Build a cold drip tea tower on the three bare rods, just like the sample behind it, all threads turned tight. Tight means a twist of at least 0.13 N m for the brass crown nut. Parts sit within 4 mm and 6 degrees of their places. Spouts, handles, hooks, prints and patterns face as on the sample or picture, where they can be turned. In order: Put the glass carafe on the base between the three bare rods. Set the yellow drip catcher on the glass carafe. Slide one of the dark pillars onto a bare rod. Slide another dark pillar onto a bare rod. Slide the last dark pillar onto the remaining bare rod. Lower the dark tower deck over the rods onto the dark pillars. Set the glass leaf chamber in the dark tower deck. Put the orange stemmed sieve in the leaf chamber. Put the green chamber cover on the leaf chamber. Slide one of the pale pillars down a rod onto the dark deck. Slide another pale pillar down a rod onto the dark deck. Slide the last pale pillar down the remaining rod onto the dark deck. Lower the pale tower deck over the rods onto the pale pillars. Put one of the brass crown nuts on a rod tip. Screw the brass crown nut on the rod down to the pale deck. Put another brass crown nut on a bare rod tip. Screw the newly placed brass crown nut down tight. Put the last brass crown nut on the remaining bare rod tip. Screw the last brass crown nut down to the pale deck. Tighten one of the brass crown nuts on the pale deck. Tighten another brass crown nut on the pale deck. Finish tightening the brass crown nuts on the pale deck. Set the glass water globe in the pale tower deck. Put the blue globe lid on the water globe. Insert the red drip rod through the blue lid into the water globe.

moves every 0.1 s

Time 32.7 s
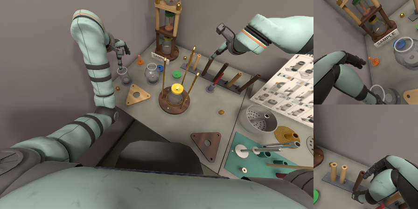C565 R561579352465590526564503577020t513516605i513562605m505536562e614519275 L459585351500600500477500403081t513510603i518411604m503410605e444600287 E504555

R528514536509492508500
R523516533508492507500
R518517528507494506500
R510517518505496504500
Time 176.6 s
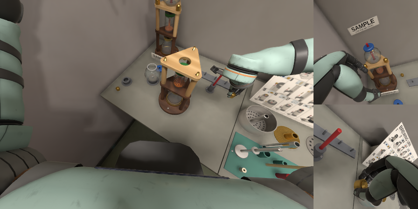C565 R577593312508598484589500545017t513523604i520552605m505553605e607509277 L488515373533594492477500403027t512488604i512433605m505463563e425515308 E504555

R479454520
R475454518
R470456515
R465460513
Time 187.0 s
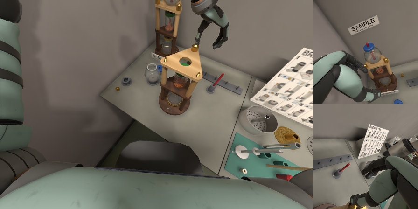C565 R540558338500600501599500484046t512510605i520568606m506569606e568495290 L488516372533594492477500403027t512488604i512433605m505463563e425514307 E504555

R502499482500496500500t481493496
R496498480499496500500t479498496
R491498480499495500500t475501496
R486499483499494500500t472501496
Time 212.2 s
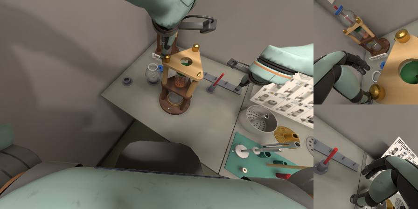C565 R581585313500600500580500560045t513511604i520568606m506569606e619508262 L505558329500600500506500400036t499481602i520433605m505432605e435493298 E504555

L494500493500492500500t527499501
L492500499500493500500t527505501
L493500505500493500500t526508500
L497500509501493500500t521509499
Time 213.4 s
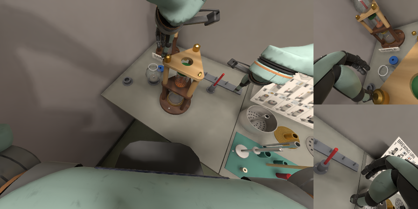C565 R582585313500600500580500560045t513511604i520568606m506569606e620508261 L503558331500600500533500405035t503480602i520433605m505432605e444489295 E504555

L505500484500491500500t533510500
L500500487500491500500t531517501
L497500491500492500500t527524501e498498498
L495500497500492500500t523528501
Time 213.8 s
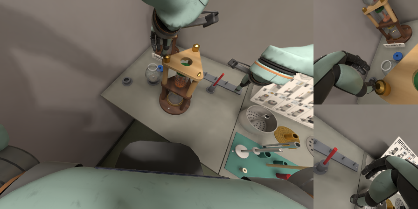C565 R581585313500600500580500560045t513511604i520568606m506569606e619508261 L500558327500600500542500409026t515471601i520433605m505432605e442486293 E504555

L497500503500493500500t519532500
L500500507500493500500t517532498
L505500508500493500500t515530497
L511500507500494500500t512528496
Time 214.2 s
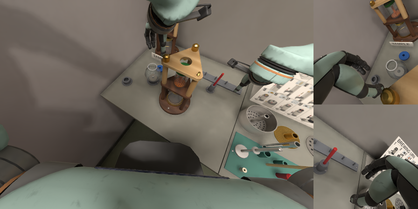C565 R581585313500600500580500560045t513511604i520568606m506569606e619508261 L496558331500600500551500414040t523485604i520433605m505432605e442486293 E504555

L515501502500494500500t507525495
L515500497501493500500t494513498
L510499493501493500500t485489503
L505499490500494500500t482482504
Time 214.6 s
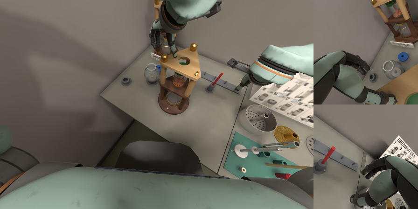C565 R580585313499600500580501560045t513511604i520568606m506569606e617508262 L501558331500600500560500420063t528507602i520433605m505432605e448486292 E504555

L500499488500494500500t486483503
L496499486500494500500t492490501
L498499485500496500500t496495500
L504499485t495497500
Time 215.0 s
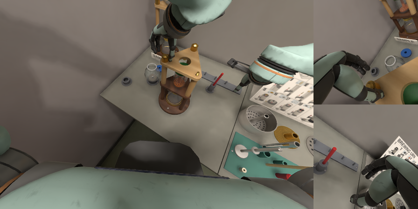C565 R581585313500600500580501560045t513511604i520568606m506569606e617508261 L502558327500600500566500425047t517492605i520433605m505432605e452484289 E504555

L506498488
hold
hold
hold
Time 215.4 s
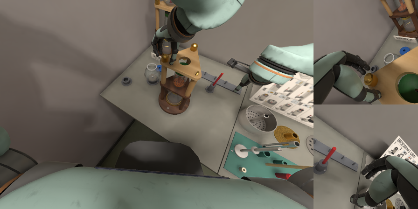C565 R580585313499600500580501560045t513511604i520568606m506569606e617508262 L504558323500600500567500425045t512489605i520432605m505432605e454483288 E504555

L494497505
L489496508
L486497504
L486499499
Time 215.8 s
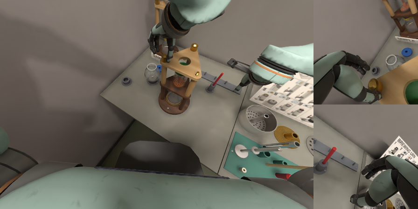C565 R580585313499600500580501560045t513511604i520568606m506569606e617508262 L500558326500600500567500425048t513492605i520432605m505432605e450483289 E504555

L486500501
L486499506t498495499
L489500510t498491499
L494500513t499488500e497508509
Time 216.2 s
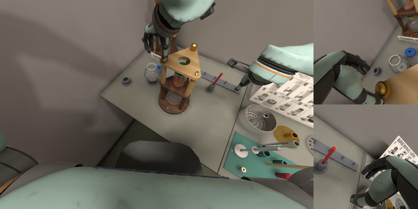C565 R580585313499600500580501560045t513511604i520568606m506569606e617508262 L496558327500600500567500425054t513499604i520432605m505432605e446483290 E504555

L500499514t500484500
L504500514t504481500
L507500511t508477500
L509500507t514475500
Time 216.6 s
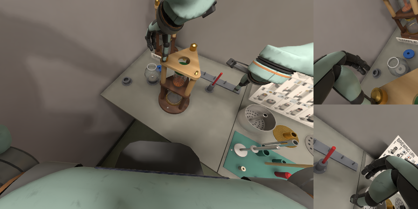C564 R580585314500600500580500560045t513511604i520568606m506569606e617508264 L499558332500600500566500425056t499501602i520433605m505432605e449486294 E504555

L509500502t518473499
L507500497t522473499
L503499494t524474498
L501499492t525477498
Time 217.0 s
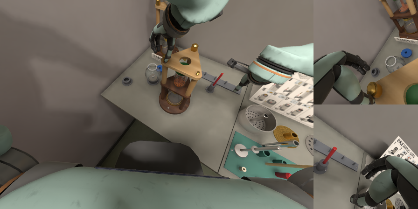C564 R581586314500600500580500560045t513511604i520568606m506569606e618508263 L502559328500600500566500424044t501489602i520433605m505432605e452485292 E504555

L504499491t525480497
L509499491t523484497
L508499495t522489497
Lt515493497
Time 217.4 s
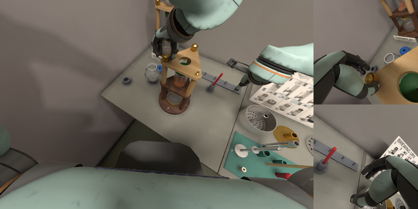C565 R581586314500600500580501560045t513511604i520568606m506569606e617508263 L504559324500600500566500425030t524475602i520432605m505432605e454484289 E504555

L500498499500499500500t505500500
Lt492513504
Lt485516504
Lt485514503
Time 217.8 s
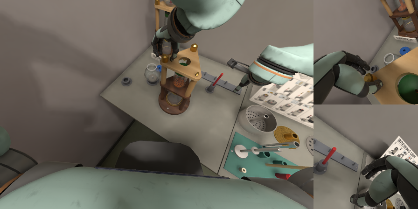C565 R580586313500600500580501560045t513511604i520568606m506569606e617508262 L504559323500600500567500426033t526478603i520433605m505432605e454483288 E504555

hold
L499499500
L495498504
L490497509t499501500
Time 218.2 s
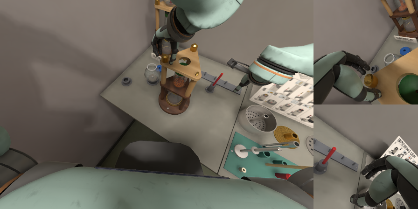C565 R581586313499600500580501560045t513511604i520568606m506569606e617508262 L503558324500600500567500426044t513489605i520433605m505432605e453483289 E504555

L486497506
L485498499
L486499499
L487499505t499495500
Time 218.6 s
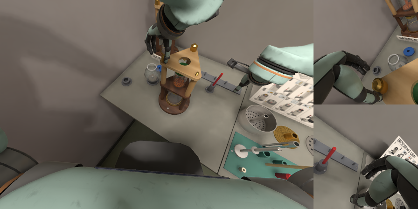C565 R580586313499600500580501560045t513511604i520568606m506569606e617508262 L498558326500600500567500426049t512494605i520432605m505432605e448483289 E504555

L490500510t500494500
L495500513t502493500
L501499513t504491500e501509508
L507499511
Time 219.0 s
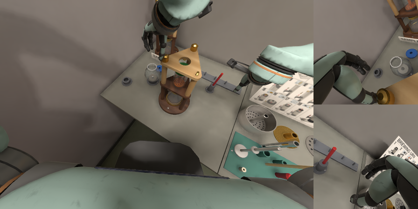C565 R581585313500600500580500560045t513511604i520568606m506569606e617508262 L496558331500600500567500425047t505492604i520432605m505432605e447485292 E504555

L512499506t510493500
L515499500t511498500
L513500492t508504500
L509499487t504507501
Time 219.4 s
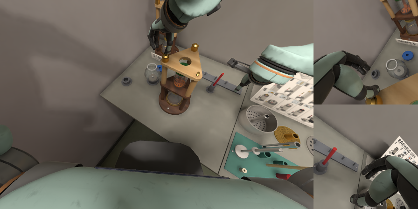C565 R581585313499600500580501560045t513511604i520568606m506569606e617508261 L501558331500600500567500426037t517482604i520432605m505432605e451486291 E504555

L502499485t501508501
L496499485t499507501
L498499486t496506500
L505499486t493506500
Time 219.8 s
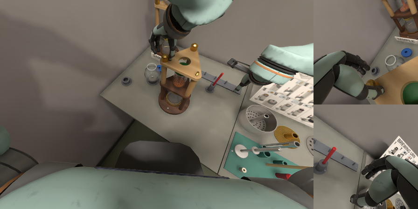C565 R580585313500600500580501560045t513511604i520568606m506569606e617508261 L502558325500600500567500426044t519489605i520432605m505432605e452484289 E504555

L506498490t493503500
Lt496500500
L500499499t498498500
hold
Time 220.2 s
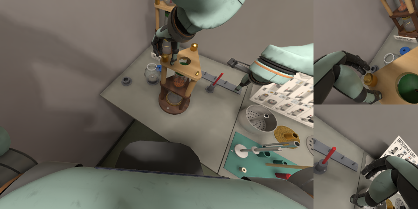C565 R581585313499600500580501560045t513511604i520568606m506569606e617508262 L504558323500600500567500426046t513491604i520432605m505432605e454483288 E504555

Lt500498500i500502500m500502500
Lt500495500i500505500m500505500
Lt500495500
Lt500495500i500505500m500505500
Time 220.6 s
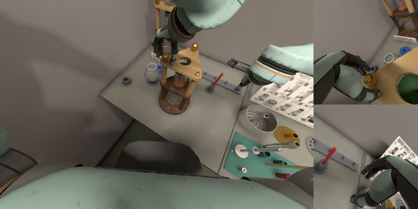C565 R581585313500600500580501560045t513511604i520568606m506569606e617508262 L504559323500600500567500426038t513487604i520436605m505436605e454483288 E504555

L498499499t500496500i500505500m500505500
Lt500496500i500505500m500505500
Lt500496500i500505500m500505500
L499498499t500496500i500505500m500505500
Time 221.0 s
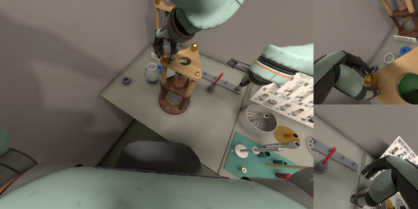C565 R581585313499600500580501560045t513511604i520568606m506569606e617508262 L504559323500600500567500426028t513483604i520442605m505441605e454483288 E504555

Lt499496500i500505500m500505500
Lt499496500i500505500m500505500
Lt500496500i500505500m500505500
Lt500495500i500501500m500503500
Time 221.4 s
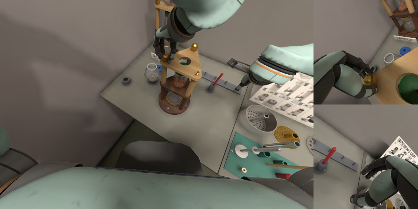C565 R581585313499600500580501560045t513511604i520568606m506569606e617508262 L504558323500600500567500426020t513479605i521446606m505446606e454483288 E504555

Lt500499500i499502500m500501500
Lt501491498i499506498m500504498
Lt502481493i498511496m500509495
Lt503472489i497516494m499514493
hold
L499498499500504499500m499514494
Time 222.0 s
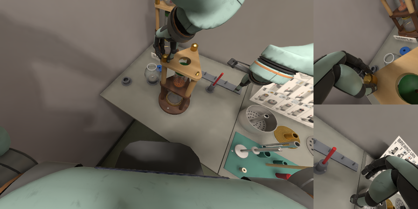C565 R581585313499600500580501560045t513511604i520568606m506569606e617508261 L504559323500600500567500426016t512476604i520448605m505448605e454483288 E504555

L499498499500509499500
L498499498500512500500
L499499499500513500500
L499499499500513500500
